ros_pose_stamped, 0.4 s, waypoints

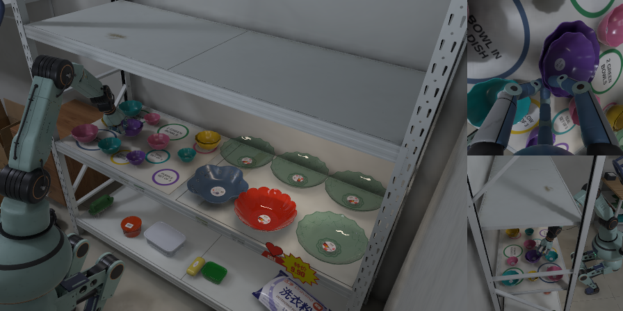R 562 166 71, 38 4 -92, 54 -82 19, 3, tips 0 -7 146, 13 7 146, -5 3 146. Base. Camera -516 -1087 1070, 70 42 -58, 53 -85 4
pose: {position: {x: 0.5621, y: 0.1655, z: 0.0710}, orientation: {x: 0.935, y: 0.297, z: 0.190, w: 0.039}}
gripper: {position: 0.0026}
thumb: {thumb_x: 0.0000, thumb_y: -0.0070, thumb_z: 0.1457}
index: {index_x: 0.0131, index_y: 0.0068, index_z: 0.1462}
middle: {middle_x: -0.0052, middle_y: 0.0032, middle_z: 0.1461}
base: {forward: 0.0000, left: 0.0000, turn_left: 0.000}

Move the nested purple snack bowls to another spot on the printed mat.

pose: {position: {x: 0.5334, y: 0.0890, z: 0.1034}, orientation: {x: 0.920, y: 0.322, z: 0.220, w: 0.039}}
gripper: {position: 0.0000}
thumb: {thumb_x: 0.0000, thumb_y: 0.0017, thumb_z: 0.1414}
index: {index_x: 0.0002, index_y: 0.0003, index_z: 0.1393}
middle: {middle_x: 0.0075, middle_y: -0.0038, middle_z: 0.1384}
base: {forward: -0.0002, left: 0.0001, turn_left: 0.000}
